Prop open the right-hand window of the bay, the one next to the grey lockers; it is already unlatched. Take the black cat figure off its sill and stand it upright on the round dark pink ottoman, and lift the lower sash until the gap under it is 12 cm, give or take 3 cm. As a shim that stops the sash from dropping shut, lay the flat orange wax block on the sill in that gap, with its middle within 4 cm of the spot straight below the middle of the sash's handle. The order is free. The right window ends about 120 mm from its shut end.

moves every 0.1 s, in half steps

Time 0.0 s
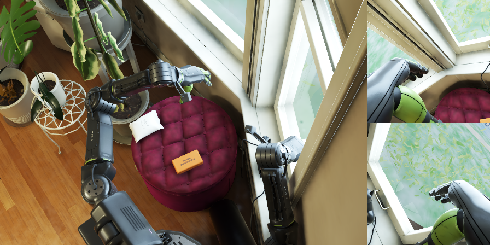C564 R551819373500600500580500560096t515488623i521606624m504606625r487607622l472604602e538816298 L479819436499600499421499439096t515512623i521394624m504394625r487393622l472396602e397813426

R500498497 L500498497t500499500i500501500m500501500r500501500l500501500
R491498496498496499500 L508504496497500498500t500489501i500511501m500512500r500512500l500509504
R479498494495488494500e504484491 L520514493489502494500t500491502i500505501m500503500r500507500l500504502
R465498493490480490500e507472485 L536526489481504488500t500493501i500506501m500504500l500501501
R452496491488476486500e504472488 L550538488477506485500t500496501m500501500r500503500l500503502
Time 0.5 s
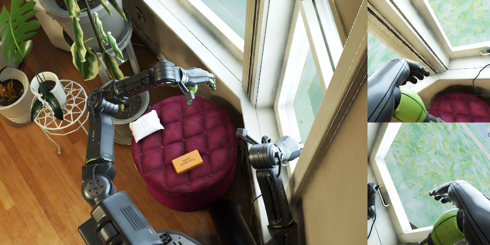C564 R545819372506600495573499568096t515488623i521606624m504606625r487607622l472604602e539813296 L485824435505599489419498441087t515503625i521402626m504400625r488401622l472400604e398815426

R442498491487472485500e502470491 L558544486472508481500t500484501i500510501m500506500r500504500
R442498491485470483500e500460490 L560546488469506481500t500499500i500503500l500502501
R444498490484468485500e498454489 L561546486469506481500t500494500i500502500m500502500l500501500
R446500489484468485500e496450489 L561548486470506480500t501484499i500508500m500505500
R452500491484470485500e493448490 L561548486470506480500t500499500i500501500m500502500
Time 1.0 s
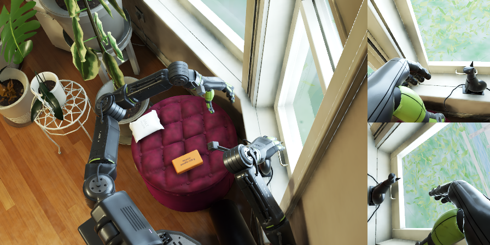C564 R531819370524596485551501586096t515488623i521606624m504606625r487607622l472604602e539802293 L502837431520590461415497447062t516487625i521412626m504407625r488405622l473407608e403825426

R460502492484470485500e492454491 L561548486470506480500t500509499i500496499m500500499l500498499
R470506493484470485500e493474500 L564550486469508481500i500493499m500498500
R475506493484470485500e495488504 L563550487469506481500
R479506494483470487500 L564548486470506480500
R481506495483470487500 L561550486472506481500
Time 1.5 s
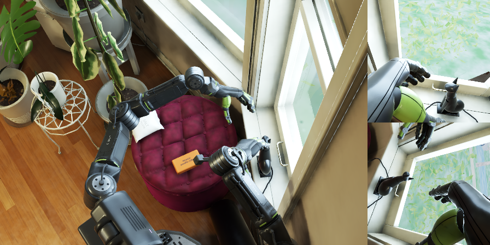C564 R525821369541589480528509596096t515488623i521606624m504606625r487607622l472604602e537795293 L518849427530573438412497453079t515500625i521406625m504405625r488405622l473407608e413837423

R482508494482470484500 L561548486472506481500t500501500
R482508494482470484500 L558546486471506483500
R484508495481470485500 L547538488477504485500
R486508495481470485500e495490504 L536526489483502489500
R486508495482470484500e492474497 L520514493492500494500
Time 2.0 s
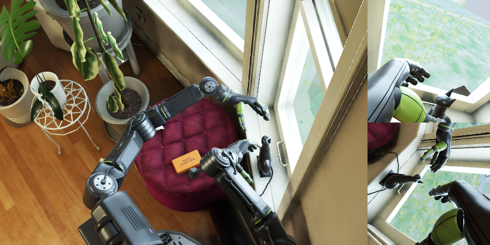C564 R521823368559578479502524597096t515488623i521606624m504606625r487607622l472604602e536793295 L532861424536551422409499458080t515501625i521406625m504406625r488405622l473407608e427848417

R488508496484472485500e492476497
R489508494483472487500e493488502 L500498497500500500500
R489508494483472487500e496494502
R494506495486476489500e496498505
R495504496489484492500
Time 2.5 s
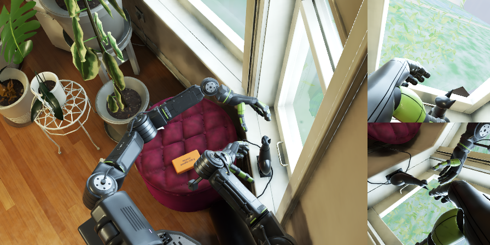C564 R519825368574566486481541589096t515488623i521606624m504606625r487607622l472604602e534789295 L533861424536550421409500458080t515501625i521406625m504405625r488405622l473407608e428848416

R498502496494492495500
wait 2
R500498497500500500500
hold
L498496496
L498494496
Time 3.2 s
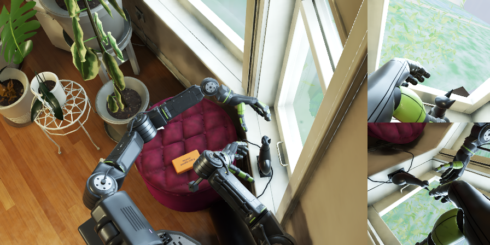C564 R519825368575564486480543588096t515488623i521606624m504606625r487607622l472604602e534789295 L533861423536550421409500458080t515501625i521406625m504406625r488405622l473407608e428848416

hold
hold
hold
R500502497 L500502497
R500514497e500518500 L500514497e500516500
R500530497e500534500 L500530497e502532501
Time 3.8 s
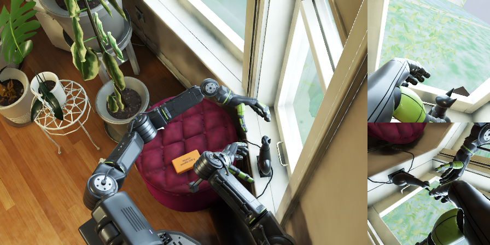C564 R519828368575564486480543588096t515488623i521606624m504606625r487607622l472604602e534790295 L533864423536550422409500458080t515501625i521406625m504406625r488405622l473407608e428849416

R500544497e500546500 L500544497e501544498
R500550497e503548500 L500548497e502548497
R500550497e503548500 L500548497e502546497
R500540497e500542500 L500540497e501542498
R500538497e500542500 L500538497e500540500
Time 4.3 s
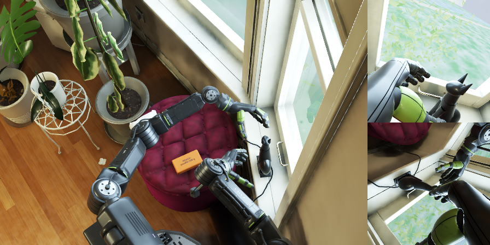C564 R519841368575564486480543588096t515488623i521606624m504606625r487607622l472604602e534803295 L533877423536550421409500458080t515501625i521406625m504406625r488405622l473407608e428862416

R498538496e500544500 L500538497e500542500
R500538497e500544500 L500536497e502542501
R500530497e498540499 L500528497e502540501
R500516497 L498516499
hold
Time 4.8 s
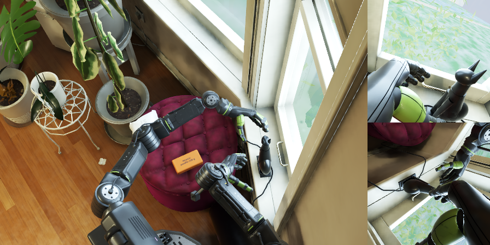C564 R519849368575564486480543588096t515488623i521606624m504606625r487607622l472604602e534813295 L533884423536550421409500458080t515501625i521406625m504405625r488405622l473407608e428872416

hold
hold
hold
L502500494i500501500m500501500r500501500l499500500
L507508480500502500500t500496500i500505500m500505500r500505500l499502501
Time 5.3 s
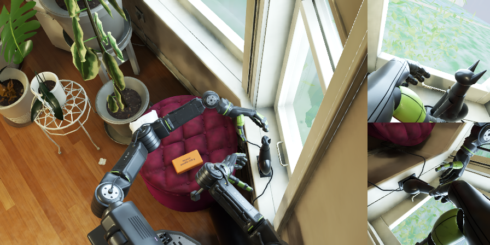C564 R519849368575564486480543588096t515488623i521606624m504606625r487607622l472604602e534812295 L533885423536550421409500458080t515501625i521406625m504406625r488405622l473408608e428871416

L515520467500504500500i500505500
L520526457500504500500t500496500i500504500m500505500r500505500
L520526455500504500500t500499500i500501500m500501500
L517522458t500493500i500504500m500502500
L515520464t500498500i500501500m500501500
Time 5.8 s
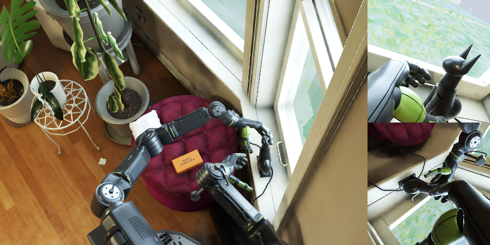C564 R519849368575564486480543588096t515488623i521606624m504606625r487607622l472604602e534813295 L538892412534550420408500461067t515494625i521413625m504411625r488411622l472409609e430876413

L514520465t500495500i500504500m500502500
L514518465t500502500i500499500m499500500
L513518467m500499500
L509516472m500499500
L506508482
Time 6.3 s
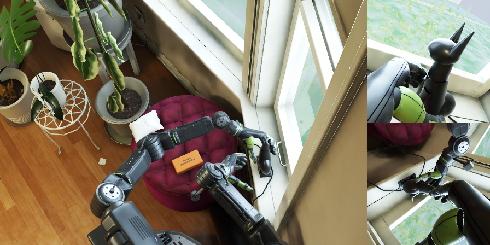C564 R519849368575564486480543588096t515488623i521606624m504606625r487607622l472604602e534813295 L542897404534550420408500461068t515495625i521412625m504411625r488411622l472409609e431880410

hold
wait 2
Lt500496500i500505500m500505500r500505500l500505500
hold
Li500505500m500505500r500505500l500505500
Lt500496500i500505500m500505500r500505500l500505500
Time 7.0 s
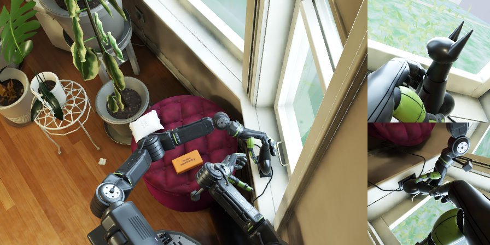C564 R519849368575564486480543588096t515488623i521606624m504606625r487607622l472604602e534813295 L542897404534550420408500461060t515491625i521417625m504416625r488416622l472415609e432880410

Li500505500m500505500r500505500l500506500
Lt500496500i500505500m500505500r500505500l500506500
Lt500496500i500505500m500505500r500505500l500506500
Lt500496500i500505500m500505500r500505500l500506500
Lt500496500i500505500m500505500r500505500l500506500
